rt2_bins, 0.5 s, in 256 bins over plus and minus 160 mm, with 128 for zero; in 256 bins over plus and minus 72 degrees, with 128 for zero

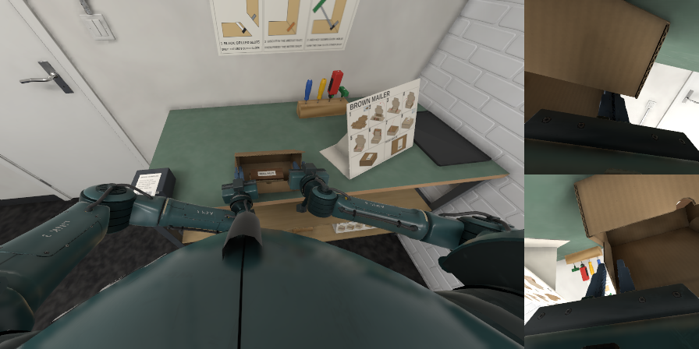R 497 -167 129, 92 0 -40, 2 100 4, 21. L 514 46 99, 99 6 -8, -7 99 -7, 2. Base. Head -4 51. Camera 105 -6 585, 62 -5 -78, -8 -100 0

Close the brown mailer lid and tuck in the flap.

0 101 98 172 114 153 158 136 128 128 128 128 128 128 255 128 128 128 128 128
